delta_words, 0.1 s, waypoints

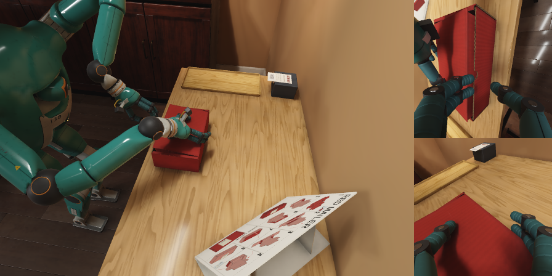R -21 627 634, 55 57 61, 66 15 -73, 91, tips 0 -54 146, 12 53 147, -12 55 146. L -199 613 653, 58 81 -10, -80 59 11, 26, tips 0 21 145, 12 -22 147, -12 -22 147. Base. Camera 1499, 2 73 68, 100 -3 0

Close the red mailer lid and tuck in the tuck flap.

R left 2 down 10 away 2 tipnear 2 cw 1 tipright 4 close 1t500499500i500501500m500498500 L left 9 up 21 away 18 tipaway 0 close 1t500500500i500502500m500501500 B500500500
